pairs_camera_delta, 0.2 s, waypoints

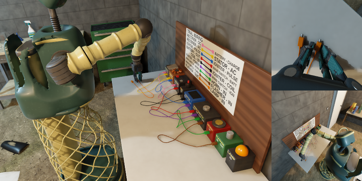R 21 -101 1785, 9 85 51, 90 -29 33, 26. Base. Camera 850, -9 -86 -51

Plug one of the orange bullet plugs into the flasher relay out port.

position x=+0 y=+4 z=+3 | base forward=+0 left=+0 turn_left=+0.0
